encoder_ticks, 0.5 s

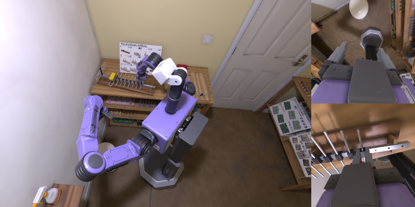R joints 124 -10 -19 94 48 -44 44, 522 -310 84, 0 0 -100, -91 -41 0, 15. L joints 170 53 27 127 -24 -94 73, 379 251 322, 0 0 -100, 0 -100 0, 94. Torso joints 786. Base. Camera -123 451 1233, 29 -47 -83, -80 -59 6
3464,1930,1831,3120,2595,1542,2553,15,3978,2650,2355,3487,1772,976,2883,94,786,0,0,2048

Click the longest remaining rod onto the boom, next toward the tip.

3467,1930,1831,3122,2594,1540,2554,26,3978,2651,2355,3488,1771,976,2883,94,786,0,0,2048
